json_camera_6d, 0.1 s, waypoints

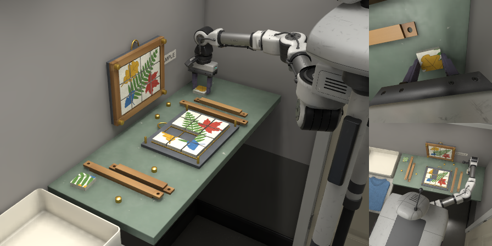R 70 -142 1768, -3 85 52, -86 -28 42, 53. Base. Camera 827, 2 -85 -53
{"arm": {"position": [0.070, -0.142, 1.768], "rotation": [-0.504, 0.434, -0.747, -0.863, -0.285, 0.417], "gripper": 0.053}, "base": [0.000, 0.000, 0.000]}

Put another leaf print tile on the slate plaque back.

{"arm": {"position": [0.069, -0.168, 1.742], "rotation": [-0.429, 0.456, -0.780, -0.903, -0.246, 0.352], "gripper": 0.043}, "base": [0.000, 0.000, 0.000]}
